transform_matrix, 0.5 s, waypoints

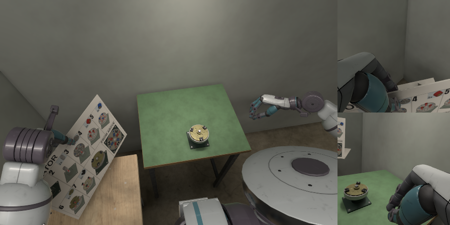R 564 -222 183, -8 50 -86, 75 60 28, 0, tips 20 51 152, 30 65 155, 5 64 154. L 428 600 378, 28 -36 -89, -39 -89 24, 0, tips 21 -48 153, 30 -66 155, 5 -69 154. Base. Camera 45 285 1029, 58 -8 -81, -14 -99 0
right matrix: -0.659 0.748 -0.084 0.564 0.621 0.604 0.499 -0.222 0.424 0.277 -0.862 0.183; gripper: 0.000; thumb: 0.020 0.051 0.152; index: 0.030 0.065 0.155; middle: 0.005 0.064 0.154
left matrix: 0.877 -0.389 0.282 0.428 -0.280 -0.891 -0.358 0.600 0.390 0.235 -0.890 0.378; gripper: 0.000; thumb: 0.021 -0.048 0.153; index: 0.030 -0.066 0.155; middle: 0.005 -0.069 0.154
base: 0.000 0.000 0.000

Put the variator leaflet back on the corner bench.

right matrix: -0.660 0.747 -0.081 0.565 0.621 0.603 0.501 -0.222 0.423 0.280 -0.862 0.185; thumb: 0.021 0.053 0.152; index: 0.030 0.063 0.155; middle: 0.006 0.063 0.154
left matrix: 0.749 -0.641 0.166 0.558 -0.528 -0.730 -0.434 0.446 0.400 0.238 -0.885 0.392; thumb: 0.023 -0.057 0.149; index: 0.030 -0.059 0.152; middle: 0.006 -0.066 0.153
